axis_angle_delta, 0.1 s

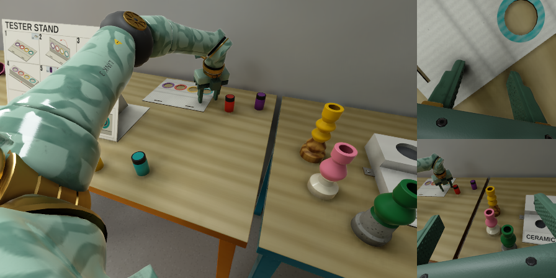R 424 -96 382, 65 69 -31, 74 -67 5, 110. L 635 564 16, 8 28 -96, 95 -32 -2, 52. Base. Head 49 41. Camera 197 63 393, 50 56 -66, 75 -66 0

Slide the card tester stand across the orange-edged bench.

right position: 0.3 0.0 -0.1; rotation: -0.16 0.99 0.01 0.1
left position: 0.2 -0.2 0.5; rotation: -0.83 -0.55 0.00 2.0; gripper: 4.9
base: 0.0 0.0 -0.1
